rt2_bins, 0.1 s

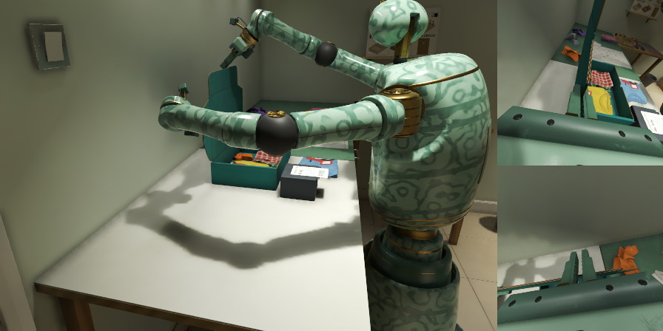R 734 -50 1156, 70 12 -71, 20 -98 2, 9. L 651 236 1000, 17 -91 -37, -98 -19 1, 2. Base. Camera 91 1106 1266, 40 -84 -37, -91 -42 0

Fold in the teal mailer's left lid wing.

0 126 127 127 128 128 128 233 128 128 128 128 128 128 255 128 128 128
